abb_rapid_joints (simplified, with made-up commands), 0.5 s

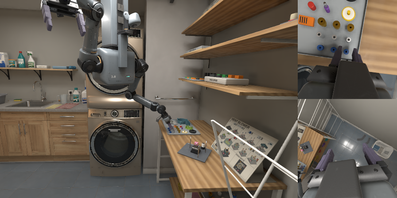R joints 152 -1 114 79 75 40 -165, 508 -500 1645, 43 0 -90, 0 -100 0, 94. L joints -38 1 25 110 0 -49 34, 227 486 953, 32 37 -87, 76 -65 0, 35. Torso joints 779. Base. Camera 1111 -682 1515, -71 68 -19, 69 72 3
T_ROB_R: MoveAbsJ [152.4,-1.5,113.9,79.2,75.4,40.3,-165.2], v10, fine, tool0;
T_ROB_R: g_MoveTo 94.0;
T_ROB_L: MoveAbsJ [-38.3,1.0,24.6,109.6,-0.2,-49.3,33.6], v10, fine, tool0;
T_ROB_L: g_MoveTo 34.5;
Set_torso [779.2];
Set_base [0.0,0.0,0.0];

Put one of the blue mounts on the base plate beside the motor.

T_ROB_L: MoveAbsJ [-37.1,1.3,23.5,105.7,1.4,-46.6,32.8], v40, fine, tool0;
Set_base [0.2,0.1,0.0];
